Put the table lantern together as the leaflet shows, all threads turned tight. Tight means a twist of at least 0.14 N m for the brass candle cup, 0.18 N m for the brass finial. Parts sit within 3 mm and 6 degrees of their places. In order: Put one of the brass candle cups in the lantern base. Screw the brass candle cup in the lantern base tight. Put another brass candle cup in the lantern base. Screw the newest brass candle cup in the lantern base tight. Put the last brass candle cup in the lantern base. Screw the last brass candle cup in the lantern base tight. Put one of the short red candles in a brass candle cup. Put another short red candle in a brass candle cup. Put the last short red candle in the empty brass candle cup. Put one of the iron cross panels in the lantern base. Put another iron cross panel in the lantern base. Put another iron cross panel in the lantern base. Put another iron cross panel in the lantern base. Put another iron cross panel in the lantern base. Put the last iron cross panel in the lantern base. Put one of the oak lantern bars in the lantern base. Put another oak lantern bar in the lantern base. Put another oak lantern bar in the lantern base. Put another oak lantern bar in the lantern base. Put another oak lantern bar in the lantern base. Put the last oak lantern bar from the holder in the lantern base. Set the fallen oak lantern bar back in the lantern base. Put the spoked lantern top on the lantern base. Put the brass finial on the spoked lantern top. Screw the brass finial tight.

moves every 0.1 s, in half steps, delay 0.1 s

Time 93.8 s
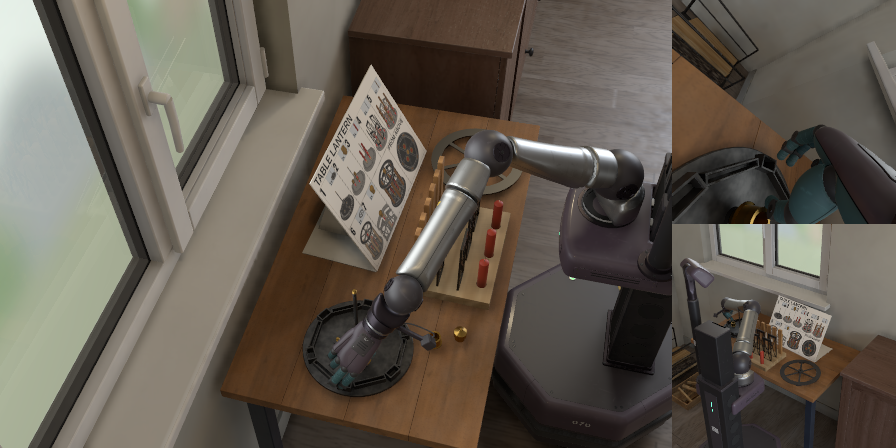C550 R486894482465591523445500417044t516520624i524579625m506580625r490540566l478539560e565818563

R531502527t500491501
R537502510t502490501
R537502499t504491501
R533500493t507494501
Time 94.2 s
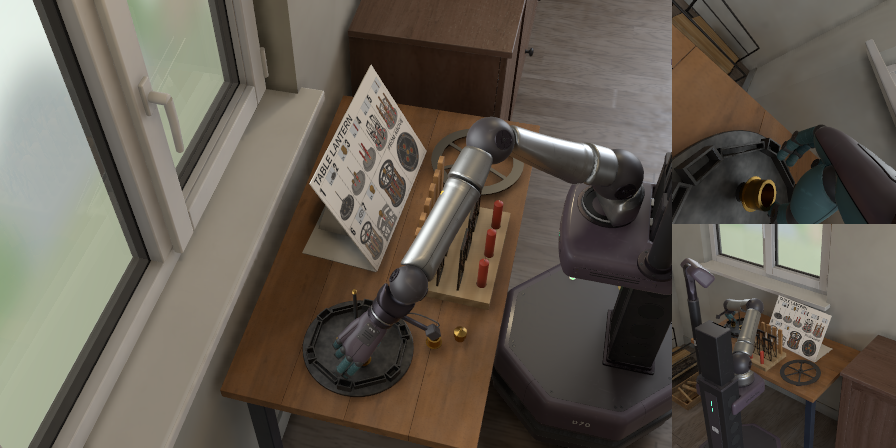C550 R490894487465591524445500417052t509513624i524579625m506580625r490540566l478539560e566814568

R524500494t508499501
Rt508502500
Rt506505500
Rt505507500
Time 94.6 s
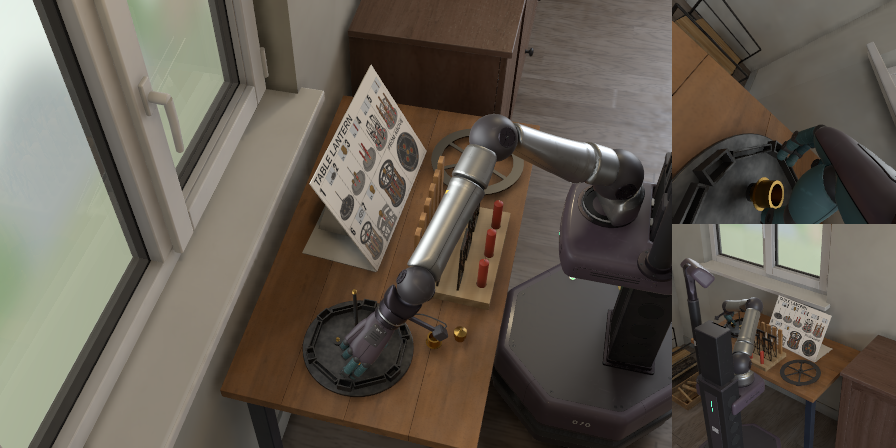C550 R493894486465591523445500417058t516506625i524579625m506580625r490540566l478539560e568811568

Rt503509500
Rt502510500
Rt502511499
Rt501512499
Rt501513499
R515496489t500513499
R532496478t500514499
R538494484t501515499
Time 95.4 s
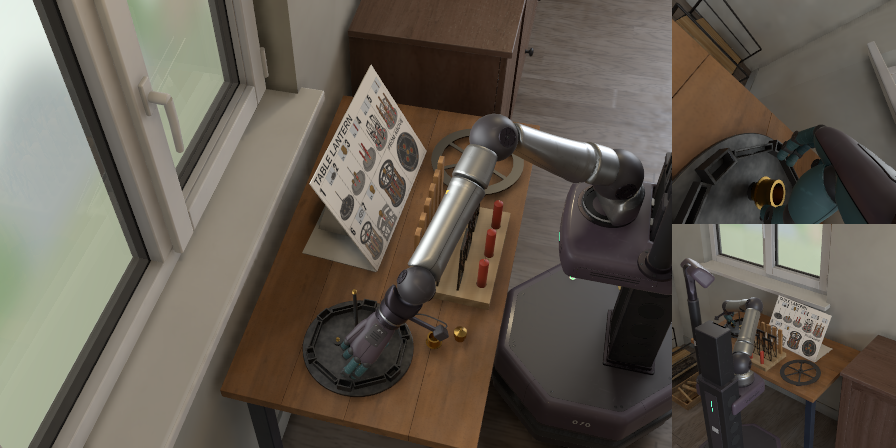C550 R493894486465591524445501417055t516509624i524579625m506580625r490540566l478539560e568811568

R529494507t502515499
R502496533t500510499
R473498543t499497500
R456498530t498492501
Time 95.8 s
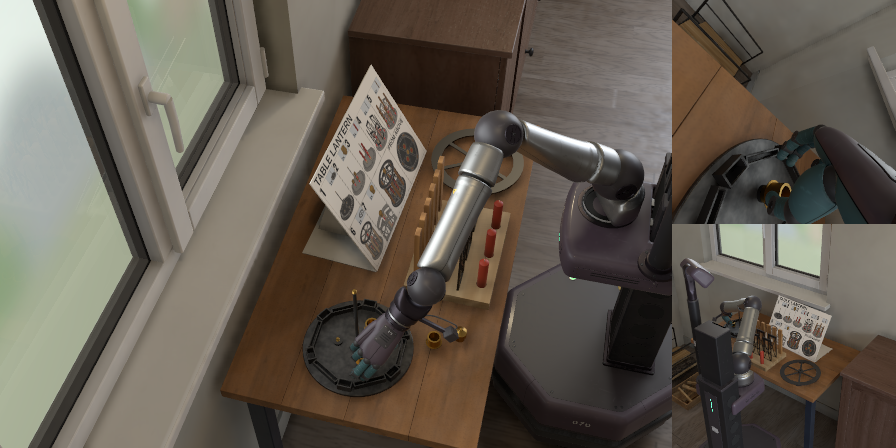C550 R498894486465591523445500417041t517524623i524579625m506580625r490540566l478539560e570808568

R452500508t497491501
R475500482t498494501
R503498463t499497500e492518476
R532496461t499500500e503500475
